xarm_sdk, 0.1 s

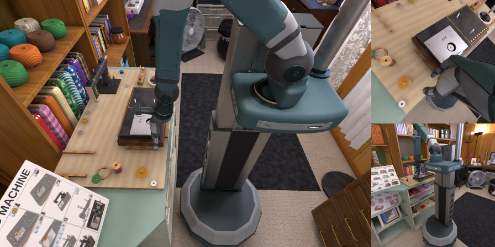R 101 -371 978, 58 -5 -81, -79 -25 -55, 21, tips 15 22 125, 15 72 125, 6 44 75. Base. Camera 545 -262 1606, -66 1 -75, -2 100 2
arm.set_servo_cartesian([100.9, -371.1, 977.8, -145.7, -10.7, -79.6])
arm.set_gripper_position(182)
arm.move_thumb(15.4, 22.3, 124.9)
arm.move_index(15.2, 71.8, 125.4)
arm.move_middle(6.4, 43.8, 74.6)
base.move(0.0, 0.0, 0.0)

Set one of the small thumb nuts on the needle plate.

arm.set_servo_cartesian([113.3, -371.3, 973.8, -147.8, -12.6, -70.6])
arm.set_gripper_position(180)
arm.move_thumb(15.6, 22.1, 124.9)
arm.move_index(15.4, 71.2, 125.4)
arm.move_middle(5.5, 43.8, 74.4)
